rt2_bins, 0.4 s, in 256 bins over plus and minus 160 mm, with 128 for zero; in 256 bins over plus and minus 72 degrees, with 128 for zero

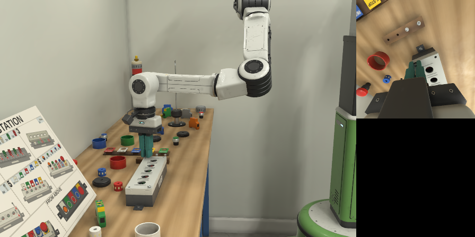R 682 303 66, 0 0 -100, -97 25 0, 8. Base. Camera 435 1451 459, 12 -97 -23, -99 -12 -3

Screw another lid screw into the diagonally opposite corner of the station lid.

0 128 128 128 128 128 46 255 128 128 128
